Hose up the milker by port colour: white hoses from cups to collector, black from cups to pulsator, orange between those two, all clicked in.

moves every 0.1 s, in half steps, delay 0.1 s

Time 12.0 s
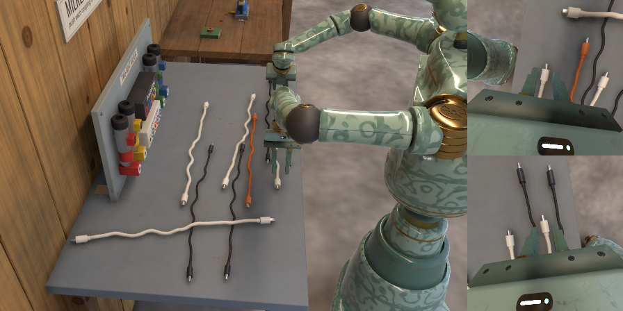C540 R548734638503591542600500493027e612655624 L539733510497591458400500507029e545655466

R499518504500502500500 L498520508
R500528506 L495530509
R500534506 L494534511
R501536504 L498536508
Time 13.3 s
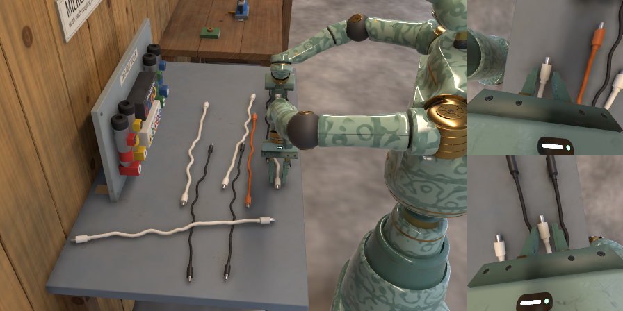C540 R547745640503591542600500492027e610663621 L538745512497591458400500507029e546663471

R502506501 L500506500
R501508498 L500510500
R500500500 L500498500
L500494500
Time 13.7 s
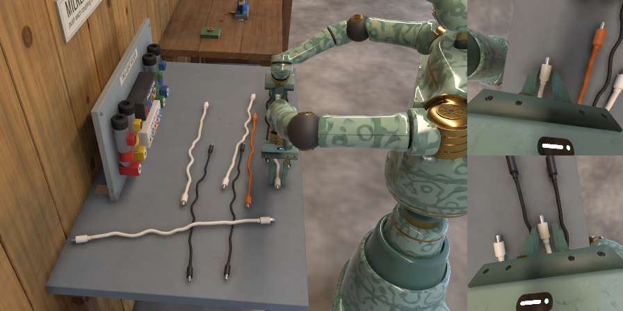C540 R548745640503591542600500492027e610663621 L538746512497591458400500507029e547664471

hold
hold
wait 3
R501500498 L502502501
L502504501
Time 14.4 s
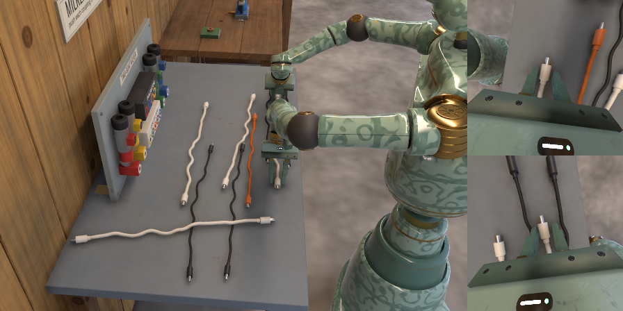C540 R547745640503591542600500492027e610663621 L538746512497591458400500507029e546663471

L500508500
L500510500
L500500500
L501500498
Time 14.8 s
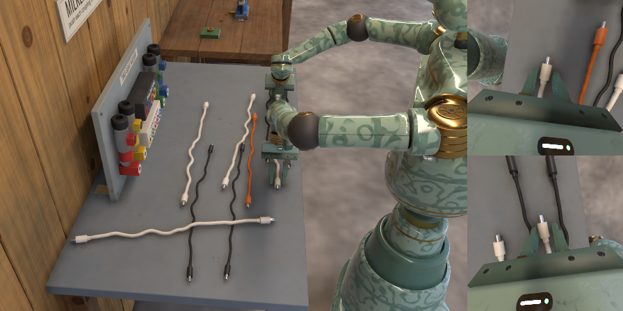C540 R548745639503591542600500492027e610663621 L538746512497590458400500507029e547664471

hold
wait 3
L501496498
L501494496
L499498496
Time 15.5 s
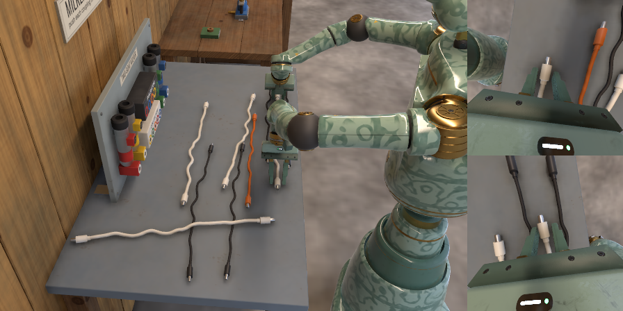C540 R548745639503591542600500492027e610663621 L538746512497591458400500507029e546663470

L499502496
L501504498
R500498500500500500473 L502502501500502500471
hold
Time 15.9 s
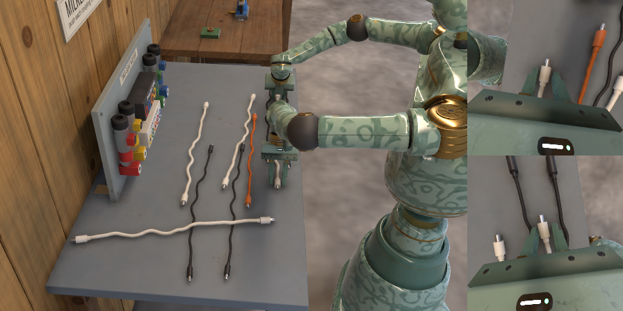C540 R547745639503591542600500492026e610663621 L537746511497590458400500507029e546664470

hold
R502500501
R502496501 L502496501
R502484501 L502484501
R500464500 L501464503
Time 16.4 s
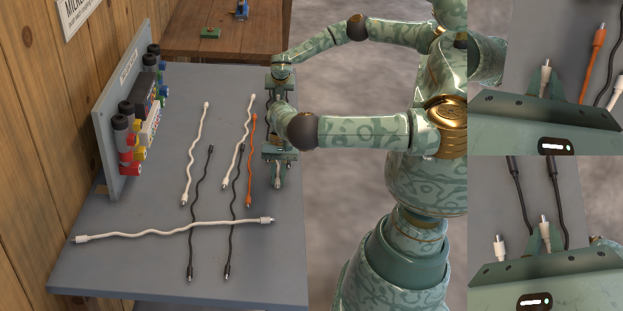C540 R548745640503591542600500492017e610663621 L538746511496590458400500508017e546664470

R503434497 L502434501
R512412487 L502412494500504500500
R542422461500500500500 L508424473500518500500
R572446432500498500500 L515448452500530500500
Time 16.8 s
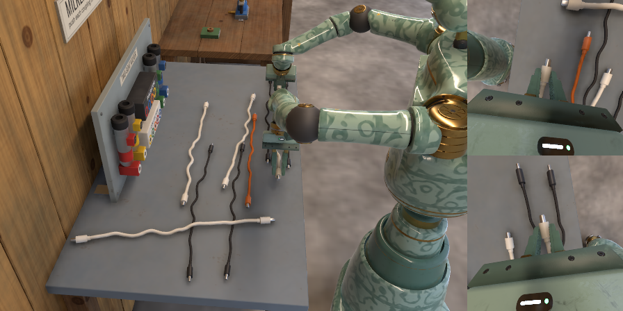C540 R549730638503591542600501492017e615651627 L538732511495591458401500511017e544652466

R590464415501496498500 L517466440500536500500
R598470407499496497500 L518470436500540500500
R599474405 L520474437498542499500
R596474407499498497500 L519474439498542499500
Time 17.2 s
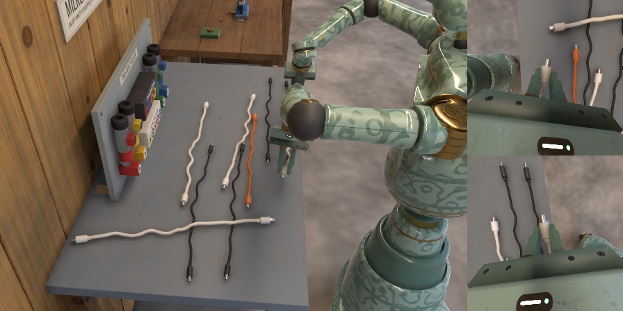C540 R568723620501591543600501495017e623644633 L541724498484591461407499538017e544643452

R595474410499496497500 L517474440501540498500
R589474417 L515476444501536498500
R567480435 L513482458500528500500
R543488457498500499500 L508488473500518500500
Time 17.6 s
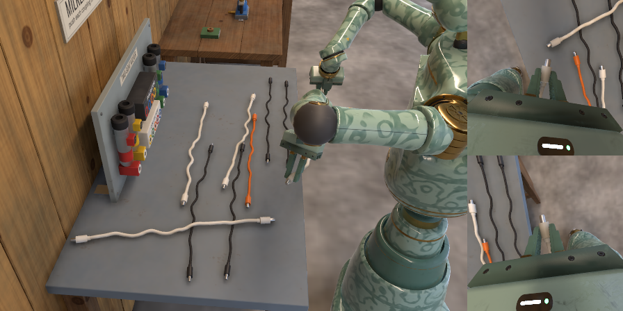C540 R586718602501591542600500497017e624640633 L545719486474591467421500562017e546637440

R521496479 L504494489500508500500
hold
R503500499500500500500
hold
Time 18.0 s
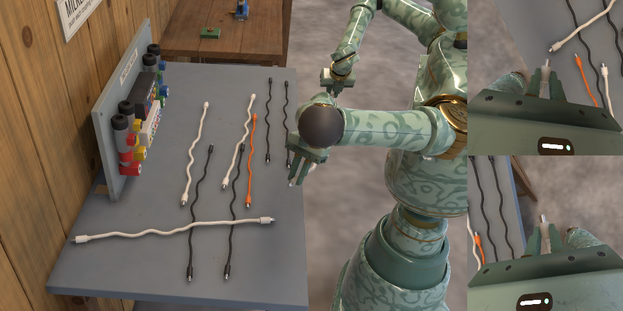C540 R590717598501591542600500497017e624640633 L545718484472591468425500566017e547636438

hold
B501499501
B504498502
B507496504
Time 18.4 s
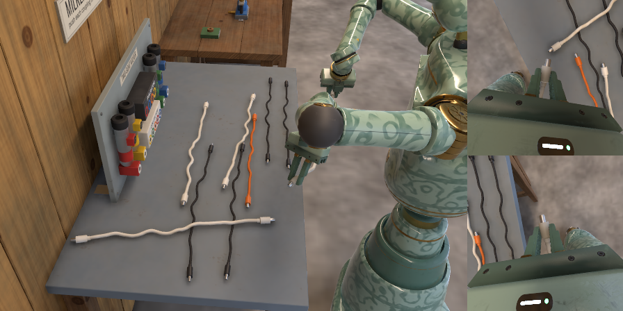C540 R590717598501591542600500498017e623640633 L545718484472591468425500566017e547636438

B509494506
B511492507
B514490508
B516489510
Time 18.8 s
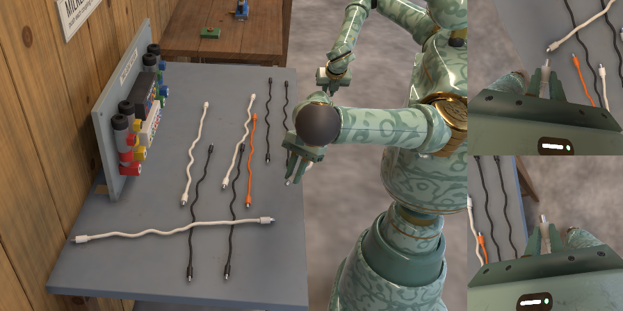C540 R586717601500591542600500499017e619640636 L543718486472591468424500565017e545636440

B519488512
B520487513
B522485514
B524484515
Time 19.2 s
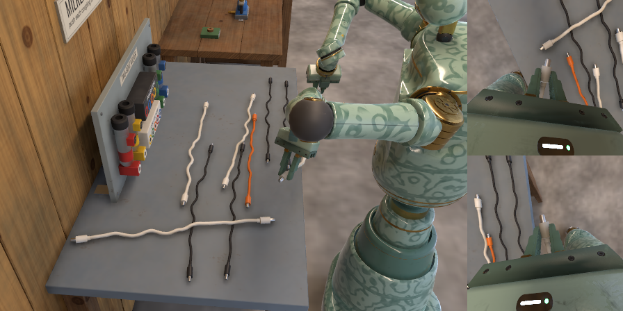C540 R576717606498591542600500503017e606640644 L538718490474591467421500562017e541636445

L502498501 B526483516
B527482517
B528482517
B528482518
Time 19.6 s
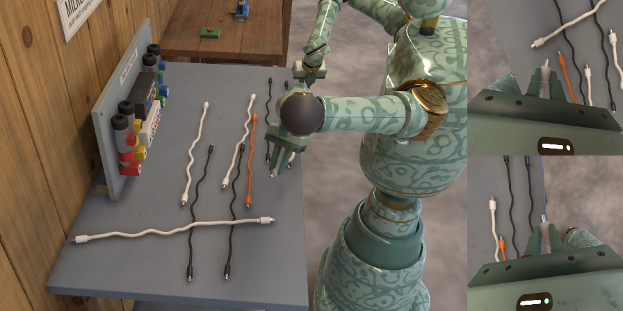C540 R564717613496591542600500508017e591640652 L531718495475591466419500558017e536636450

B529481518
B530480519
B530480518
B529481518
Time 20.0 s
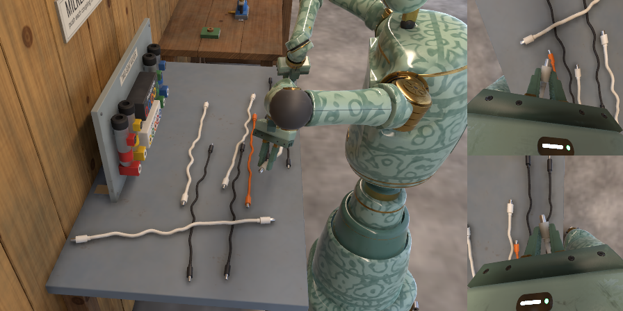C540 R549717620494591542599500513017e575640660 L523718500477591464415500553017e531636455

B529481518
B528482518
B527482517
B526483516
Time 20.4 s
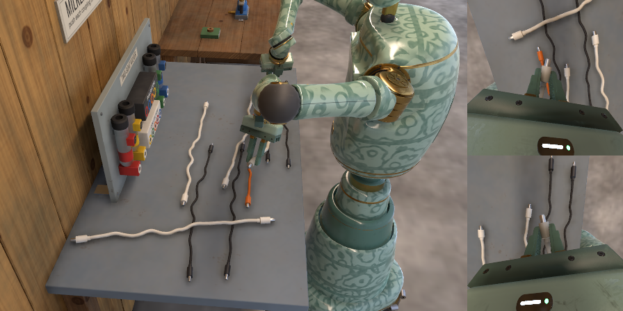C540 R535717626492591541598500519017e558640667 L515718505479591463413500549017e525636460

B525484515
B523485514
B521486513
B519487512
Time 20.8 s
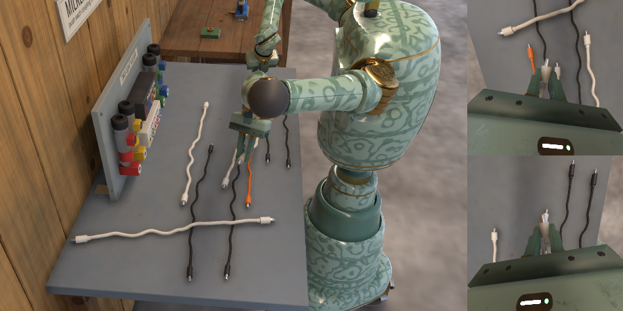C540 R522717630490591541597500523017e544640672 L508718508481591462411500545017e520636464

B517488511
B515490510
B512492508
B510494506
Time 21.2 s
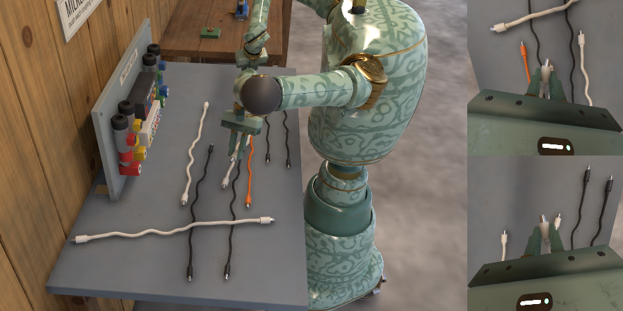C540 R513717633489591541597500526017e535640676 L503718511482591462409500542017e517636467

B507495504
B505497503
hold
hold
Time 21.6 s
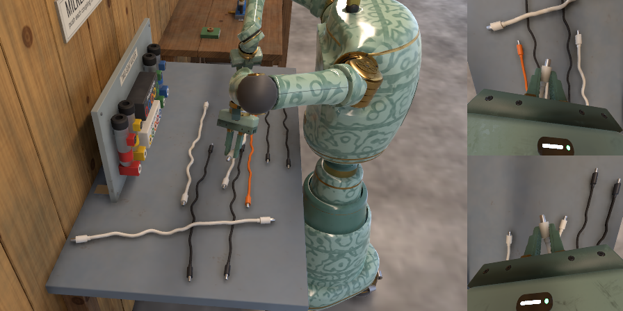C540 R510717634488591540596500527017e532640676 L501718511483591461409500541017e516636468

hold
hold
hold
R485498487500490500500 L485498493500510500500
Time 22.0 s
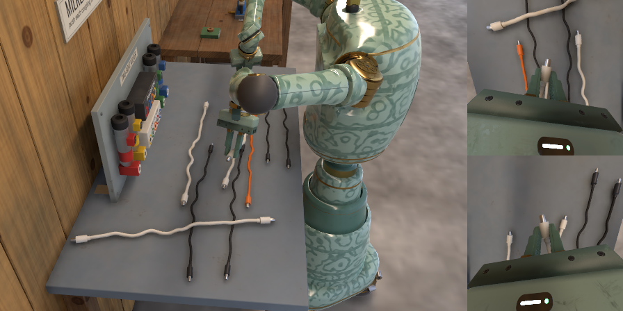C540 R510717634488591541596500527017e532640676 L501718511482591462409500541017e516636468

R467498471500478500500 L469498484500522500500
R445498449500462500500 L447498475502538501500
R427498431500450500500 L430498470502550501500
R417496417497444501500 L420498473500556500500
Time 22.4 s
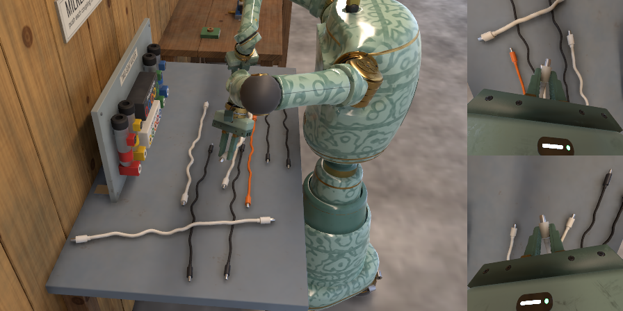C540 R501717626481590538589500546017e526638668 L492718507475591466419500559017e520634462

R416496408497442501500 L421498479500558500500
R417498405499442502500 L423496486502556501500
R417498396499442502500 L423496492501556503500
R419498391497442501500 L427498500501556503500
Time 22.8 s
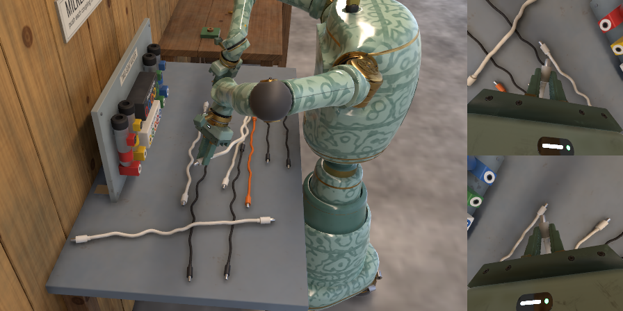C540 R483716607467590527563500578017e519638654 L475718503464591479450500586017e524634456

R418500386498442499500 L429500507502556501500
R421506385498444499500 L431506512500554500500
R426514389497448501500e482538425 L435514513499550502500
R434524404499456502500e487546429 L443522516502542501500e487534508
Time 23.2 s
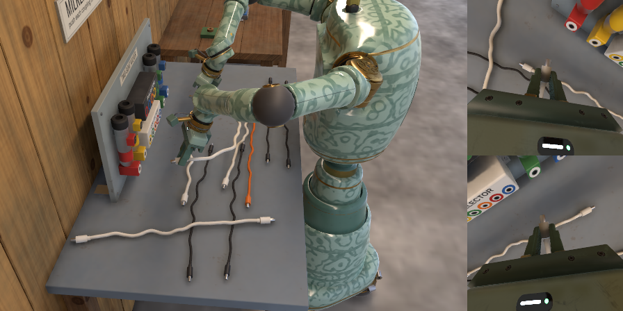C540 R466717583460591511526499596017e514643637 L460719504458591494488500599017e523637457

R446530426499468502500 L449530515502532501500e484538512
R457538455497480501500 L461538511502520501500e483536515
R467540483 L470540507e481530519
R479532500 L482532505500502500500e484524518
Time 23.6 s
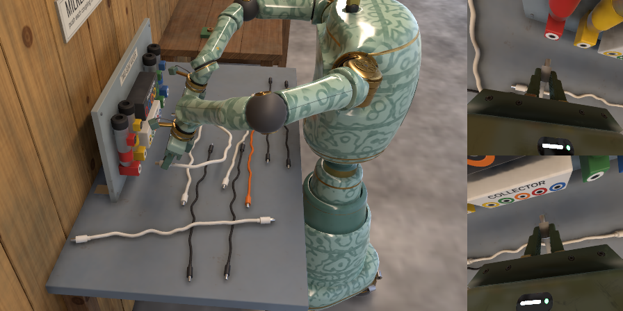C540 R455725570458591503506500600017e513652627 L450726506458591504508500600017e519644460

R489520501 L491520503
R497508501 L497508501
hold
hold
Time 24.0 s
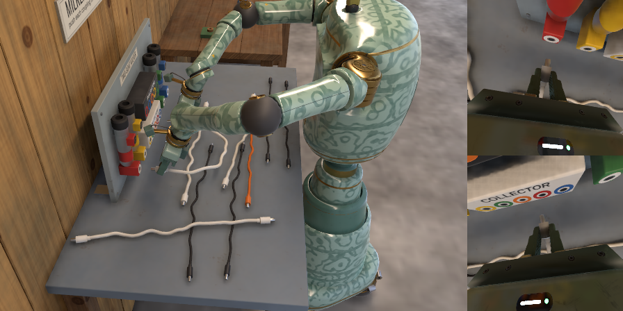C540 R452728570458591502506500600017e513655626 L448730507458591504508500600017e518646461

hold
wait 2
L502496501
hold
hold
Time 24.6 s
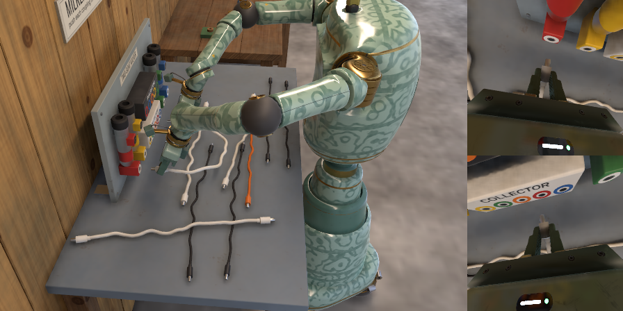C540 R452728570458591502506500600017e513655626 L448730507458591504508500600017e518646461

hold
R493500502 L494500500
R486500506 L485500502
R477500507500498500500 L477500501
R470500509 L471500499
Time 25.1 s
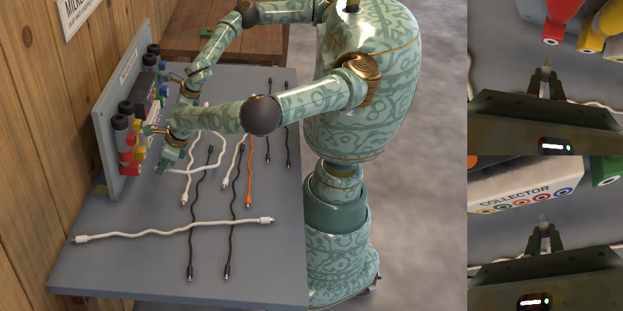C540 R451729571458591502507500600017e513655626 L446730507458591504508500600017e518647462

R472500508 L473500500
R477498505 L477498501
R482498503 L480496502
R485498502 L484498503
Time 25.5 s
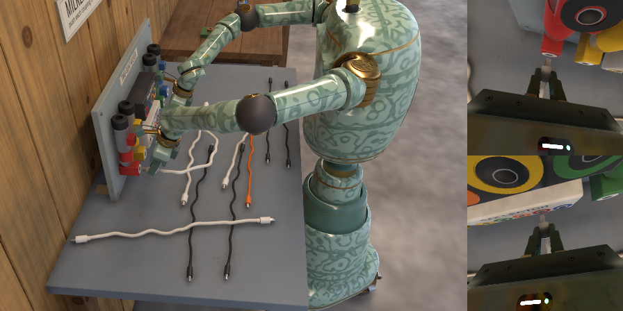C540 R444729573458591502506500600017e513657623 L440730507458591504508500600017e515648466

R487498500 L489498501
R489498501 L489498501
hold
hold
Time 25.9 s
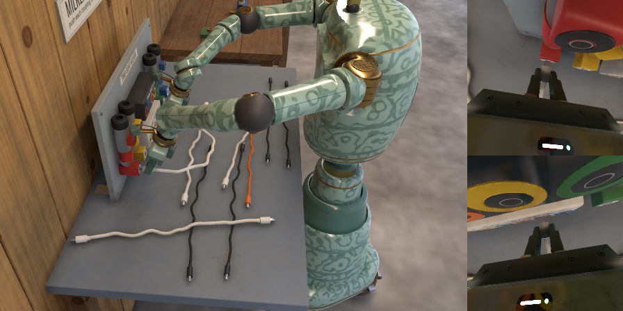C540 R443729573458591502506500600017e513658621 L438730507458591503508500600017e514649467

hold
R487500500
R479500502501500504500
R472500502
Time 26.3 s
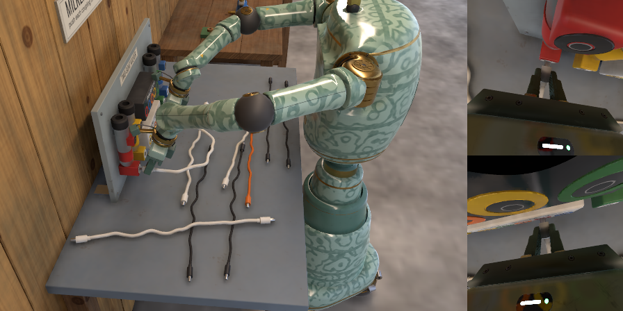C540 R442729573458591503506500600017e513658620 L438730507459591503508500600017e514649468

R466500502500498506500
R461500503
R463500503500498508500 L493500502
R472500504 L489500503
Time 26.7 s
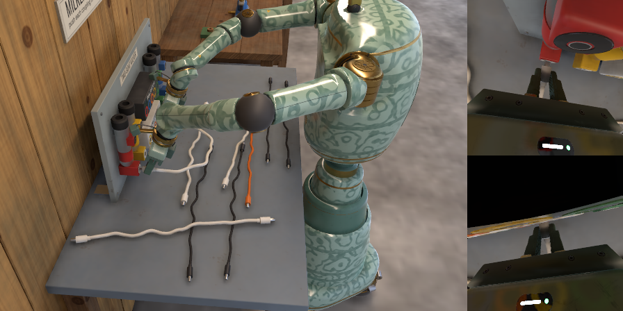C540 R440729573459591503507500600017e514659618 L438730507458591503508500600017e514649468

R476500503 L482500505501502503500
R485500502500498506500 L472500504501502504500
R494498500499498504500 L463500503
R498498499 L463500503500500506500
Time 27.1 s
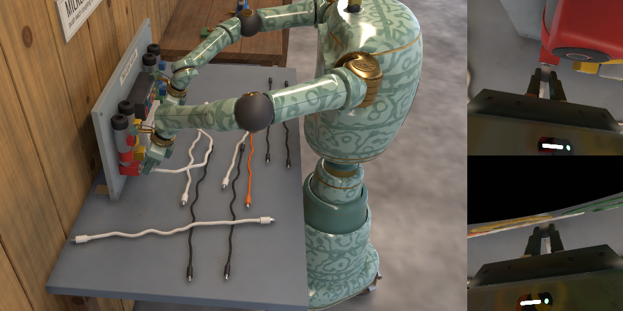C540 R440729573458591503506500600017e513659619 L436730507459591503508500600017e513650469

R503498499499498502500 L463500503
R503498497 L474500502
L481500500501500504500
L492500500
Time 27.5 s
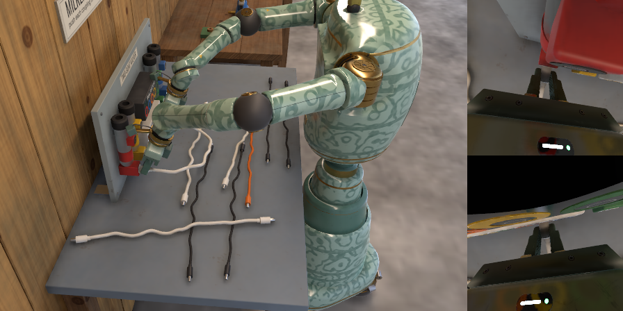C540 R440729573457590502506500600017e513659620 L436730507459591503508500600017e513650470

L502500501501500503500
hold
L501498503
hold
hold
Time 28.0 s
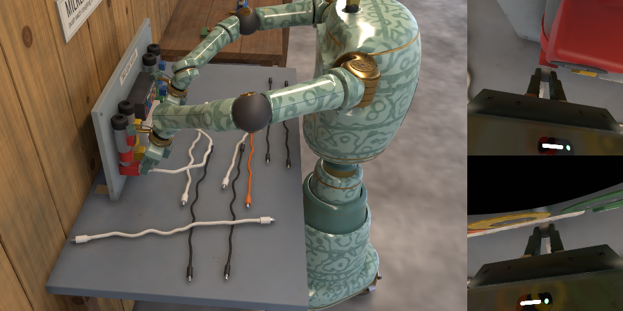C540 R440729573457590502506500600017e513658620 L436730507458591503508500600017e513649469

hold
R504498501500500500510 L503498503500502500510
R506498500 L506498502
R506496500 L504496499501500503500
R504494501 L505494497
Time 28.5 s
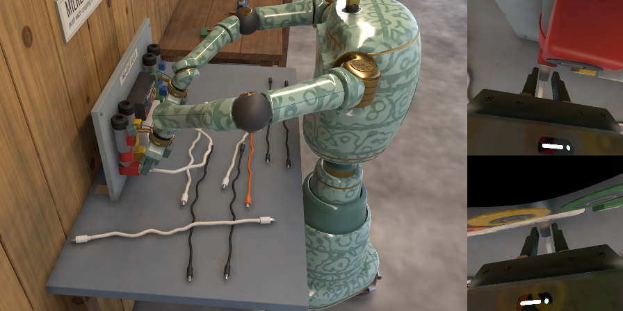C540 R441729573457590502506500600027e513658621 L436730507458591504509500600027e514649468

R508484500 L509484499
R516470501500502500500 L517472499
R525456508500508500500 L524458497498492499500
R533454517500516500500 L532454491498482499500
